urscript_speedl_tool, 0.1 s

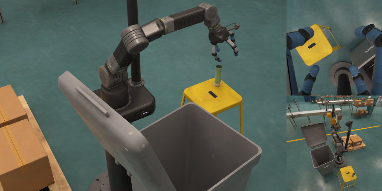R 370 1083 1695, 45 89 6, -67 38 -64, 97, tips 0 -57 147, 57 0 147, 0 57 147, -57 0 146. Camera 2183, -2 62 78, 100 4 0

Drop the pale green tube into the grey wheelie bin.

speedl(in_tool([-0.137, -0.113, 0.166, 0.07, -0.12, -0.31]), a=5)
rq_move(89)
set_thumb([0.000, 0.000, 0.000])
set_index([0.000, 0.000, 0.000])
set_middle([0.000, 0.000, 0.000])
set_ring([0.000, 0.000, 0.000])
